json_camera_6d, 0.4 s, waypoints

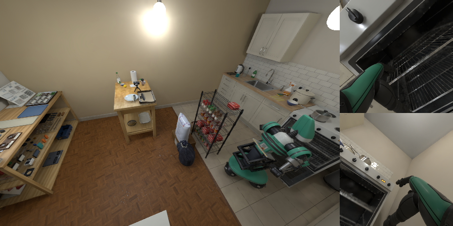R 1759 613 1465, 91 3 41, 27 -79 -55, 96, tips 15 -12 123, 24 105 124, 7 106 125, -10 40 67, -22 39 59. L 2026 327 1914, 43 59 68, -85 52 9, 96, tips 16 12 123, 21 -106 124, 4 -106 125, -12 -107 121, -28 -104 102. Base. Camera 1978, 5 -77 -63
{"right": {"position": [1.759, 0.613, 1.465], "rotation": [-0.310, -0.612, 0.727, 0.270, -0.791, -0.550], "gripper": 0.096, "thumb": [0.015, -0.012, 0.123], "index": [0.024, 0.105, 0.124], "middle": [0.007, 0.106, 0.125], "ring": [-0.010, 0.040, 0.067], "little": [-0.022, 0.039, 0.059]}, "left": {"position": [2.026, 0.327, 1.914], "rotation": [0.307, 0.618, -0.724, -0.847, 0.524, 0.089], "gripper": 0.096, "thumb": [0.016, 0.012, 0.123], "index": [0.021, -0.106, 0.124], "middle": [0.004, -0.106, 0.125], "ring": [-0.012, -0.107, 0.121], "little": [-0.028, -0.104, 0.102]}, "base": [0.000, 0.000, 0.000]}

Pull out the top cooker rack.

{"right": {"position": [1.759, 0.613, 1.465], "rotation": [-0.311, -0.612, 0.727, 0.270, -0.790, -0.550], "gripper": 0.096, "thumb": [0.015, -0.012, 0.123], "index": [0.024, 0.106, 0.125], "middle": [0.006, 0.106, 0.125], "ring": [-0.010, 0.040, 0.067], "little": [-0.021, 0.039, 0.059]}, "left": {"position": [2.105, 0.340, 1.957], "rotation": [0.308, 0.615, -0.726, -0.846, 0.526, 0.087], "gripper": 0.096, "thumb": [0.015, 0.012, 0.123], "index": [0.021, -0.106, 0.124], "middle": [0.004, -0.106, 0.125], "ring": [-0.012, -0.107, 0.121], "little": [-0.028, -0.104, 0.102]}, "base": [0.000, 0.000, 0.000]}
